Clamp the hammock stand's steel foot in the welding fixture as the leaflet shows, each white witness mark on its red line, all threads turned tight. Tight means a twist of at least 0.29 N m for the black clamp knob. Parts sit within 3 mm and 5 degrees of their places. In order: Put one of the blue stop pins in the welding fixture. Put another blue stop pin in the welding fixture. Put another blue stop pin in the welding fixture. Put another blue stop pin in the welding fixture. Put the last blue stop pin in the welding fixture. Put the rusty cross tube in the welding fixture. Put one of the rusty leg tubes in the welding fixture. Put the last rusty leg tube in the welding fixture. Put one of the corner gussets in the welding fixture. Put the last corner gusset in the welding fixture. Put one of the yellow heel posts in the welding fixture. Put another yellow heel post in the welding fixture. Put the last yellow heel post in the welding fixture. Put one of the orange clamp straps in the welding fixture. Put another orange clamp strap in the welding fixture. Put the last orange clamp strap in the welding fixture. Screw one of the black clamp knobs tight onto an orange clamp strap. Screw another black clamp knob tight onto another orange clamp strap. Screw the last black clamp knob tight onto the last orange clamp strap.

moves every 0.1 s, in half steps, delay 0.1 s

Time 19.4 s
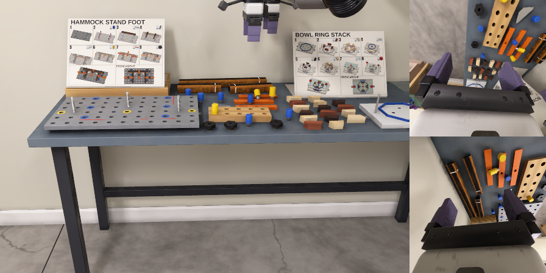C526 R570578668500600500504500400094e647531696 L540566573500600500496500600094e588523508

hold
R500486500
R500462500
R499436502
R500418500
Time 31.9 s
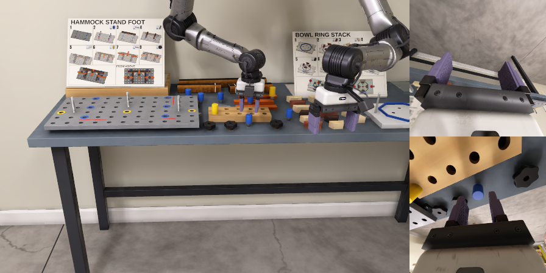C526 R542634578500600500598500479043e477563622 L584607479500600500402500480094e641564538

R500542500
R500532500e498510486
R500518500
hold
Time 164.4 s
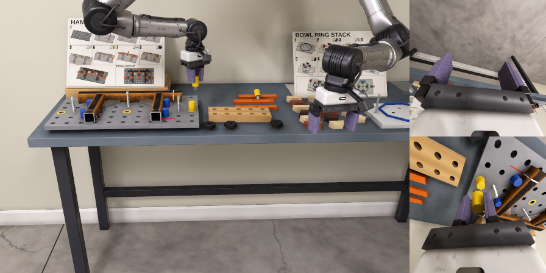C526 R486608593500600500416500446024e414540561 L584607479500600500402500480094e641564538

R395496495500532500500
R393500496499532502500
R390500497501532503500
R393500496500534500500
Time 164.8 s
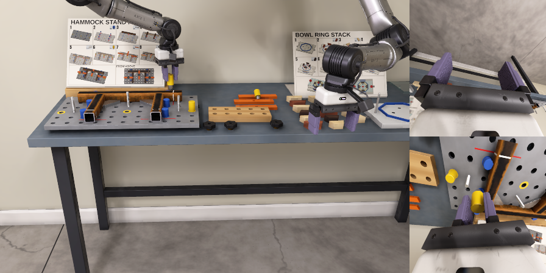C526 R463608592500600500405500468024e405518555 L584607479500600500402500480094e641564538

R394498494500534500500
R393498496500532500500
R393498496500532500500
R393500496500534500500
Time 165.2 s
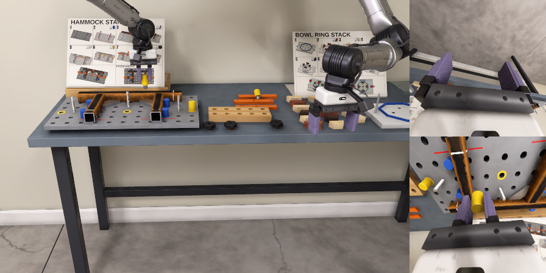C526 R443608591500600500401500489024e402505551 L584607479500600500402500480094e641564538

R393498496501534503500
R393498496499534502500
R393498496500534500500
R393498496500534500500
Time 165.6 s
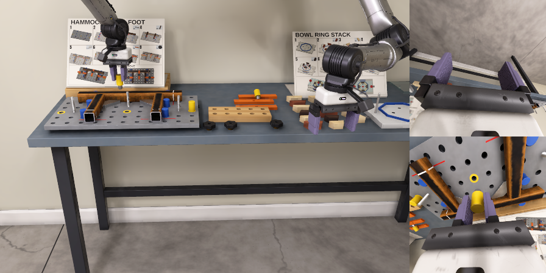C526 R419608591500600500401500514024e402496548 L585607479500600500402500480094e641564538

R393498496500534500500
R393500496500534500500
R393500496501534503500
R393504496499534502500
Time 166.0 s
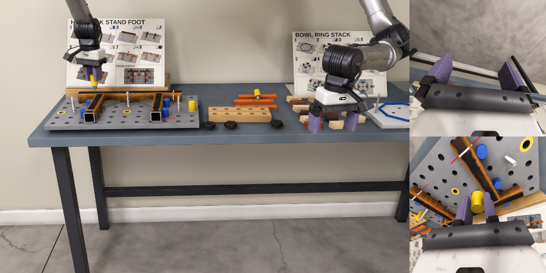C526 R393608590500600500409500540024e402493547 L584607479500600500402500480094e641564538

R395512495500532500500
R400528495500532500500
R406544496500530500500
R428564498499524502500
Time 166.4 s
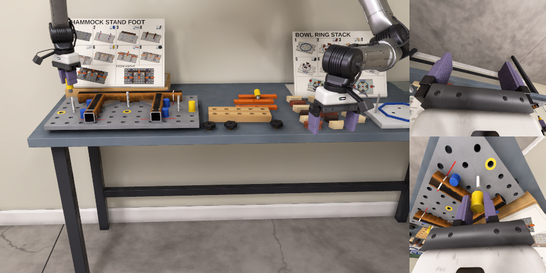C526 R371614590501600500420500560024e402502551 L584607479500600500402500480094e641564538

R447576498499518502500
R472570497499512502500
R490552497
R498528499
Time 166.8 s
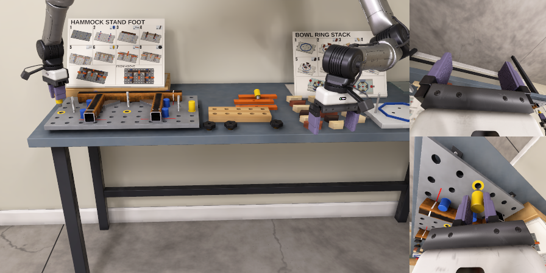C526 R363628589500600500426500567024e404518558 L585607479500600500402500480094e641564538

R500510500500500500500
hold
hold
R504506502
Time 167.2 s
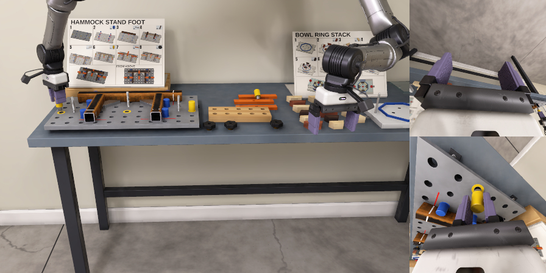C526 R363629589500600500426500567024e405519559 L584607479500600500402500480094e641564538

R504512502
R504516502
R500518500
R498522499
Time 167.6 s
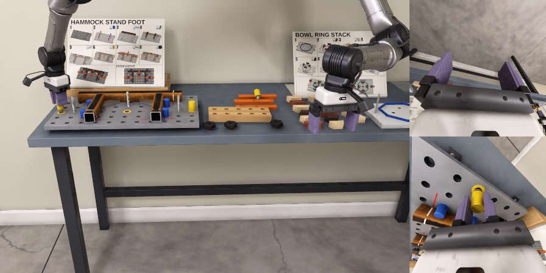C526 R364633590500600500426500567024e406523560 L584607479500600500402500480094e641564538

R500524500
R500514500
R500504500
hold
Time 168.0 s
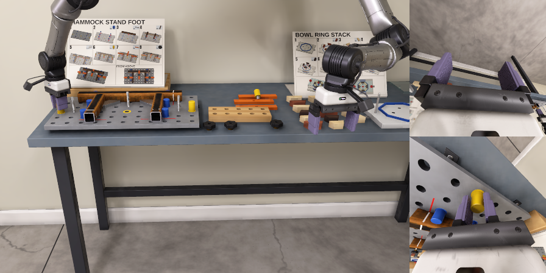C526 R364636590500600500426500567024e407526561 L584607479500600500402500480094e641564538

hold
R500502500500500500513
hold
hold
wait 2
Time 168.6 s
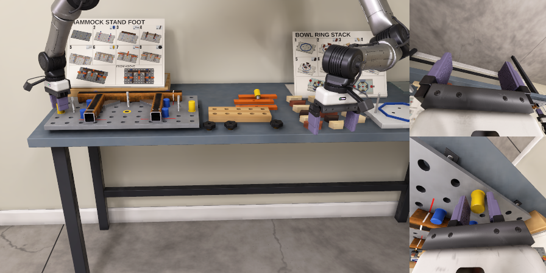C526 R364636590500600500426500567037e407526561 L584607479500600500402500480094e641564538

hold
R500486500
R500460500
R502430501500502500506
R510408503501504498500
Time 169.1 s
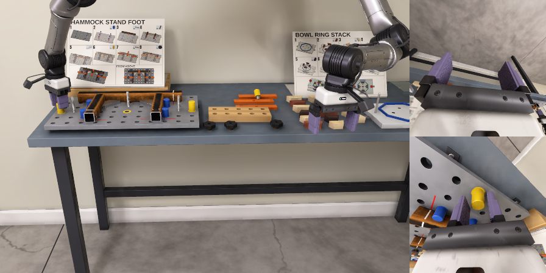C526 R364630590500600500426500567037e404518558 L585607479500600500402500480094e641564538

R530406511502510496500
R557418519502518496500
R583444530504526496500
R599474533505534494500
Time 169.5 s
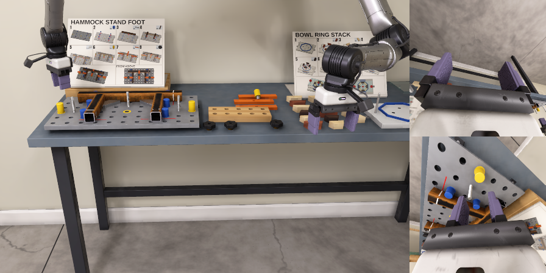C526 R373612593501600501433500574043e402500551 L584607479500600500402500480094e641564538

R607494537504536493500
R609500536504536493500
R609500536504536491500
R608500535503536490500
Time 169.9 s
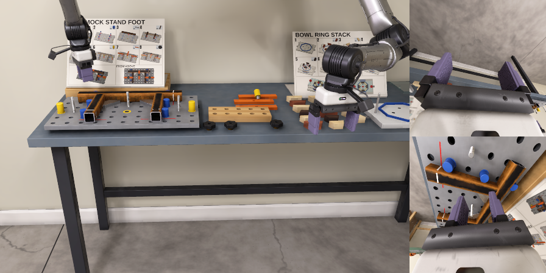C526 R395610600506600504455500589043e402499550 L584607479500600500402500480094e641564538

R607500537502536492500
R607500537504536493500
R608502535502536492500
R607500533500536491500
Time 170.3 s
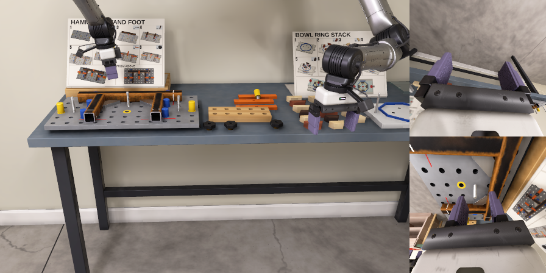C526 R416610607512599503477500597043e402502552 L584607479500600500402500480094e641564538

R608500535502536492500e505546525
R608500535502534492500e508554529
R609502532500536491500
R606500534499536493500
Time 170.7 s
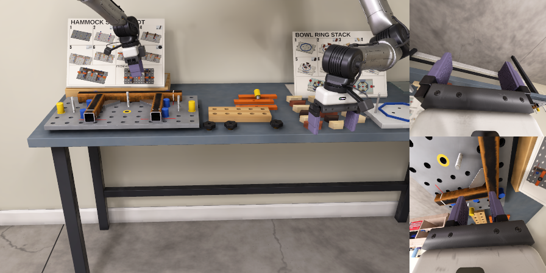C526 R439610613518598499504500600043e403512558 L584607479500600500402500480094e641564538

R604500533497536492500
R606500534497536492500
R607498533497536492500
R607498533497534492500
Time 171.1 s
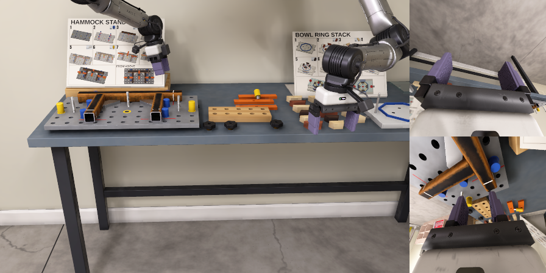C526 R465610621523597491534500594043e408528572 L584607479500600500402500480094e641564538

R606500534497534492500e543566570
R606500534496536494500e550564574
R605500532496536494500e557560579
R605500532496536494500e561552584
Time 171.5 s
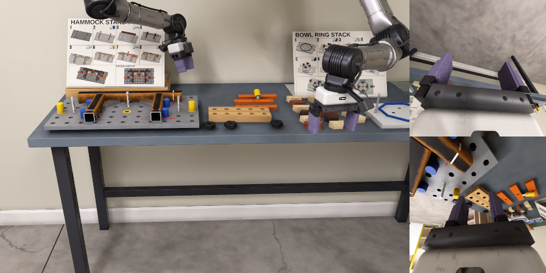C526 R488610628524595482558500581043e419541589 L584607479500600500402500480094e641564538

R604500533494536495500e569546586
R604498533494536495500e576540586
R604498533494534495500e582534583
R603500531494534495500e589530582
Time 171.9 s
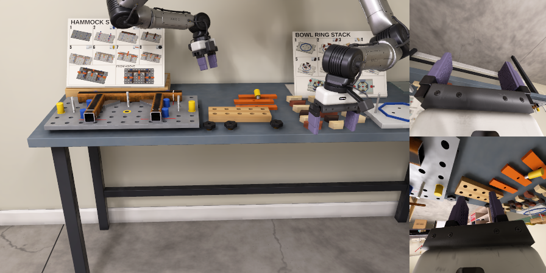C526 R511610635522593472578500563043e436551607 L585607479500600500402500480094e641564538

R604498533494536495500e595522578
R602500533496536496500e601516575
R604498533496536496500e606510570
R602500533493536496500e612504567
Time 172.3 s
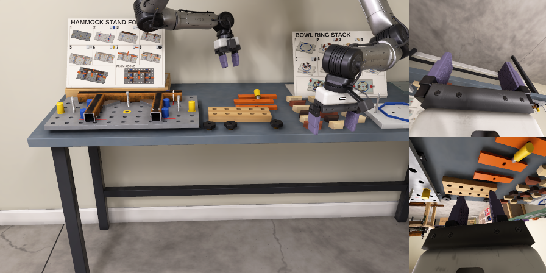C526 R533609642516591462592500540043e458554623 L584607479500600500402500480094e641564538

R599510531492534498500e617502556
R592528530494532499500e620502541
R575554524496526498500
R550578516498516499500
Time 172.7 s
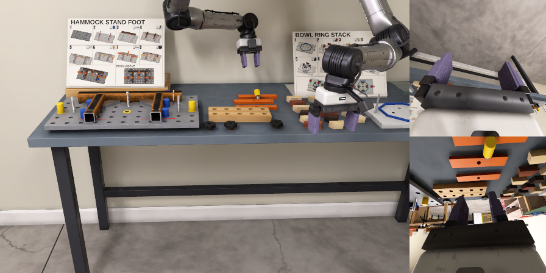C526 R554614648507589454599500515043e483555632 L585607479500600500402500480094e641564538

R525584508500508500500
R510570503
R502544501
R497518501500500500500
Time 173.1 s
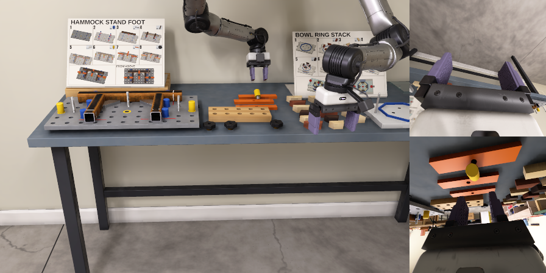C526 R560629650504588453600500510043e494558630 L585607479500600500402500480094e641564538

R497504501
hold
hold
R499502502506502501500
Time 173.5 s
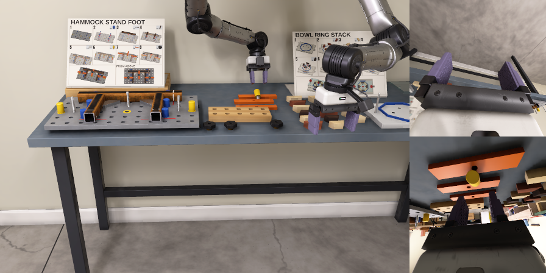C526 R560630650504588453600500509043e495558630 L584607479500600500402500480094e641564538

R496506503513504500500
R496516503515504501500
R494530504513504502500
R498536504
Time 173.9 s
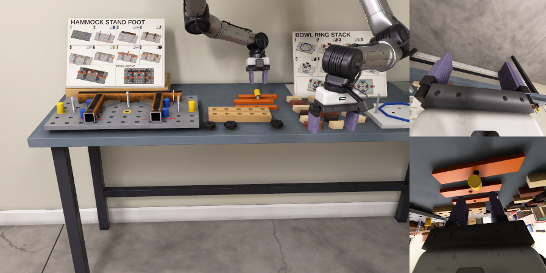C526 R559634650503592462600500507043e494558630 L584607479500600500402500480094e641564538

R500538500503502499500
R501536498
R500530500
R499518502
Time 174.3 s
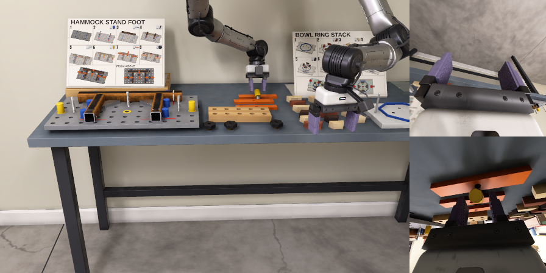C526 R559642650503593462600499506043e498560628 L584607479500600500402500480094e641564538

R500506500
hold
R500500500500500500460
R500500500500500500460
R500500500500500500460
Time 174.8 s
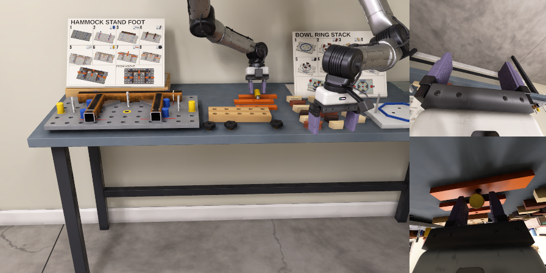C526 R559642651503593463600500506043e498560627 L584607479500600500402500480094e641564538

hold
R500500500500500500464
hold
hold
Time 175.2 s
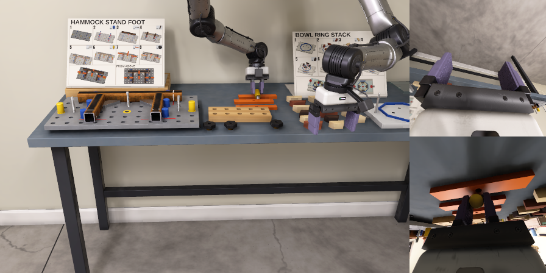C526 R559642651503593463600500506024e498560627 L584607479500600500402500480094e641564538

hold
R500496500
R500474500
R495448497502498501500
R477426493506496501500e428488509
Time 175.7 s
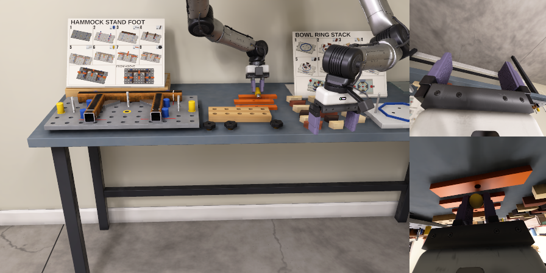C526 R559637650503593463600500506024e494559629 L585607479500600500402500480094e641564538

R459418484510494503500
R436430471514490503500
R422450464517486502500
R409470458521484503500e383492462
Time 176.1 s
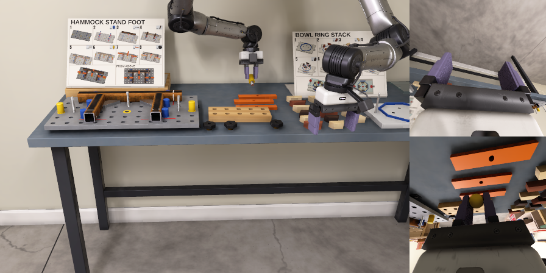C526 R548623646503596472599500512024e478557629 L585607479500600500402500480094e641564538

R406482456522484504500e391494450
R404492455522484504500
R404498455521484506500
R403502457523484507500
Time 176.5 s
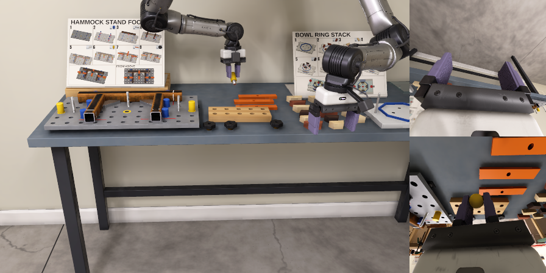C526 R525620636502600492597500526024e448554617 L584607479500600500402500480094e641564538

R405502458523484507500e417486428
R401500456522482509500e421484421
R402500454522482511500e427478422
R403500457522484511500e433472423
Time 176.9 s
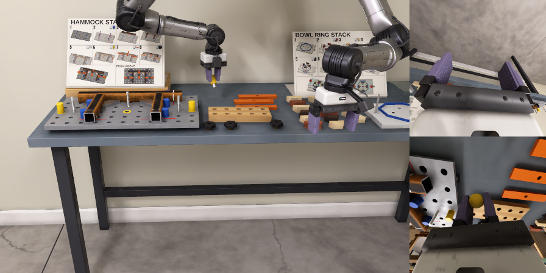C526 R504620627496600509593500538024e431550601 L584607479500600500402500480094e641564538

R403500457522484511500
R400500453522484511500
R400498455521484512500
R401498456521484512500
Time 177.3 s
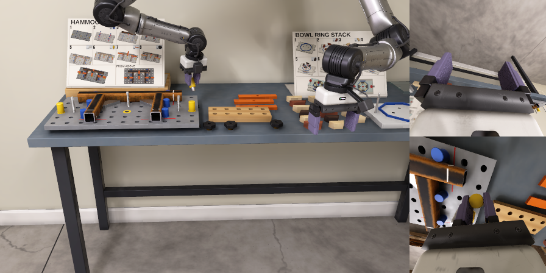C526 R482620617487596524587500549024e418541584 L584607479500600500402500480094e641564538

R401498456521484512500
R400498453522484515500
R400498453521482517500
R402498454519482516500
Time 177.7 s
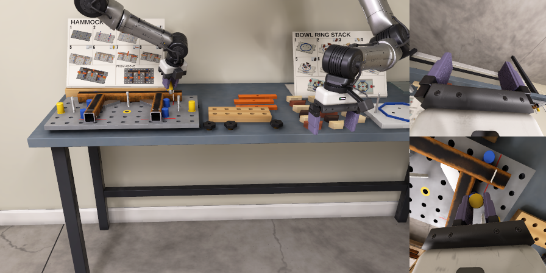C526 R461620608473589537581500559024e410532569 L584607479500600500402500480094e641564538

R400498455519484516500
R398504454519484516500
R402510454517484515500
R409522455516484517500
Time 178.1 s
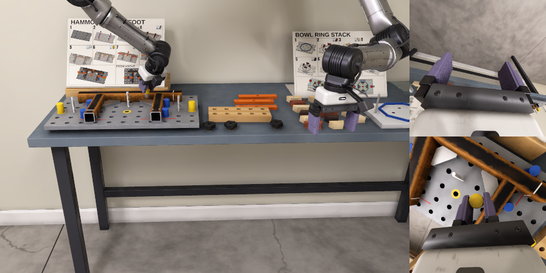C526 R439621598459580544573500569024e406523559 L584607479500600500402500480094e641564538

R419534460514486516500
R448540474508490511500
R474538489504496504500
R492524498502498501500
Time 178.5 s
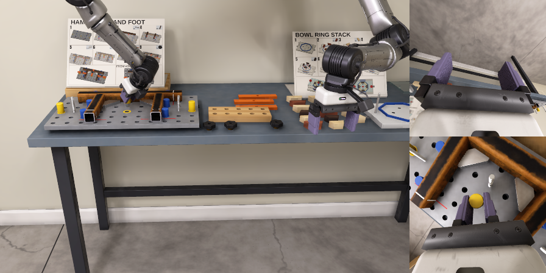C526 R427629592449572547568500574024e407526558 L584607479500600500402500480094e641564538

R498508499
hold
hold
R500502500501500503500
R499506502
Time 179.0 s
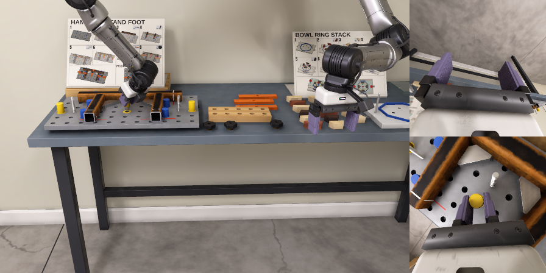C526 R426630592449572547567500574024e408528558 L584607479500600500402500480094e641564538

R500512500e504512496
R500516500
R501522498
R500522500
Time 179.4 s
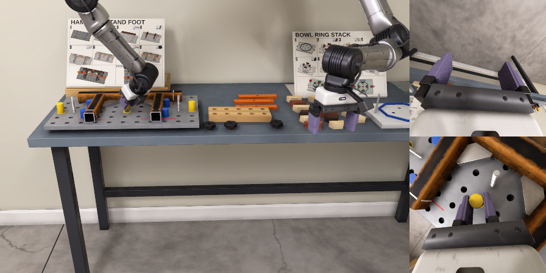C526 R426633592448572547567500574024e409531558 L584607479500600500402500480094e641564538

R500514500
hold
hold
hold
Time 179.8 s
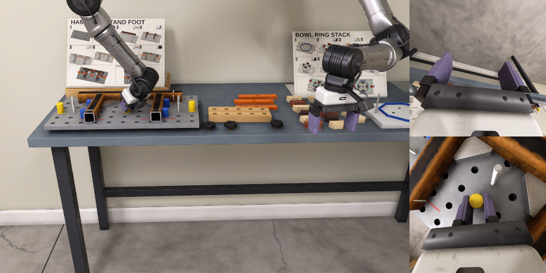C526 R426636592448572547567500574024e410532559 L584607479500600500402500480094e641564538

R500500500500500500513
hold
hold
hold
hold
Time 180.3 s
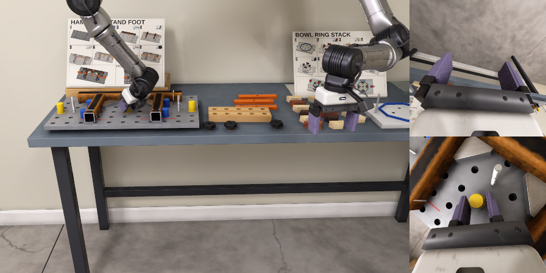C526 R426636592448572547567500574037e410532559 L584607479500600500402500480094e641564538

hold
R500486500
R500462500
R504436502500498500505
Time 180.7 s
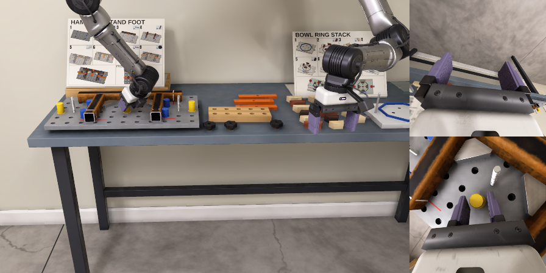C526 R426632592449572547567500574037e409529558 L585607479500600500402500480094e641564538

R513414504498498499500
R538414510496494494500
R564432516494488490500
R588458521490484488500
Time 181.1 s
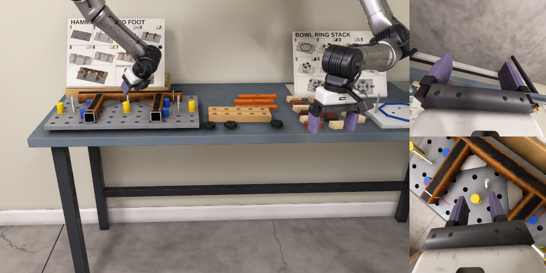C526 R434615594449575542563500577042e405520556 L584607479500600500402500480094e641564538

R603484526489482486500
R609500527490482484500
R607504526490482484500
R607502526490480484500
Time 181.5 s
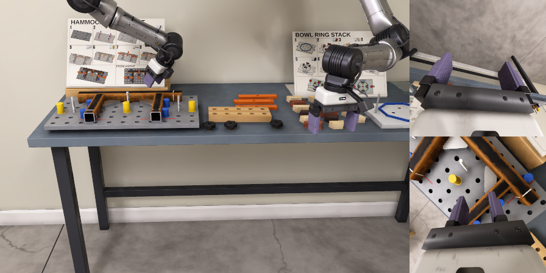C526 R456613599453583529552500585042e410534565 L584607479500600500402500480094e641564538

R607502526492480485500
R607502526493482483500e556578545
R607502526493482483500e560574541
R606502525493480483500
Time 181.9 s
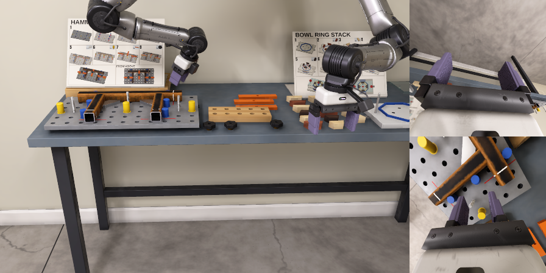C526 R477613604459589519541500591042e419546573 L585607479500600500402500480094e641564538

R607502526493480483500
R607502526494482481500
R607502526495482482500
R607502526495482482500e582554529
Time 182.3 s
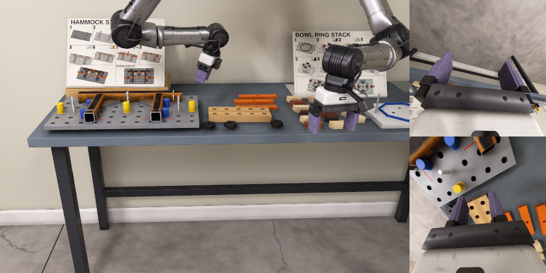C526 R503614610471595508526500597042e438564584 L584607479500600500402500480094e641564538

R609500527496480480500e584550524
R607500526498480481500e585544522
R607502528498482481500e585538522
R608502529498482481500e587534518
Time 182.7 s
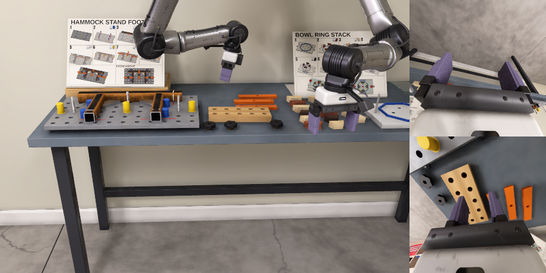C526 R527614615483599502512500599042e457574589 L584607479500600500402500480094e641564538

R608502529498482481500e588530517
R599518525500482482500
R587546523502484483500
R565572517502488487500
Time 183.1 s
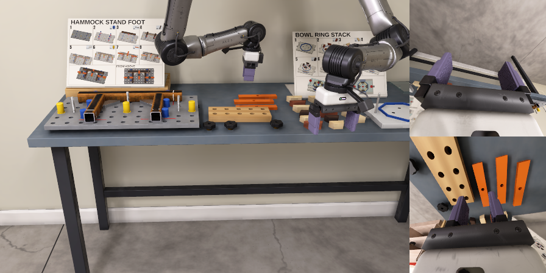C526 R548619621496600500498500600042e474579591 L585607479500600500402500480094e641564538

R539590511502494492500
R517588506502498496500
R504570502
R500542500e508504488
